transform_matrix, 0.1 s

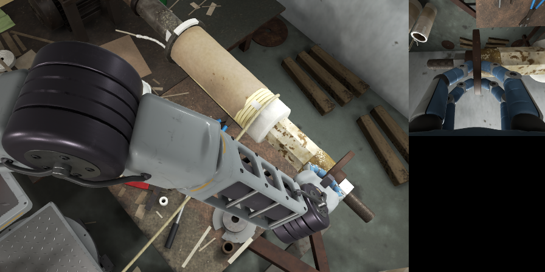R 755 -489 577, 65 1 -76, 0 100 1, 7, tips 19 -11 147, 18 13 146, -18 13 146, -18 -11 146. Camera 379 -470 1321, 31 29 -90, 75 -66 5
matrix: -0.760 -0.003 0.650 0.755 0.003 1.000 0.009 -0.489 -0.650 0.009 -0.759 0.577; gripper: 0.007; thumb: 0.019 -0.011 0.147; index: 0.018 0.013 0.146; middle: -0.018 0.013 0.146; ring: -0.018 -0.011 0.146

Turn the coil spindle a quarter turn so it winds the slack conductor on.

matrix: -0.821 -0.003 0.570 0.770 -0.002 1.000 0.002 -0.489 -0.570 0.001 -0.821 0.593; gripper: 0.000; thumb: 0.018 0.014 0.133; index: 0.018 -0.021 0.127; middle: -0.018 -0.020 0.127; ring: -0.018 0.020 0.127
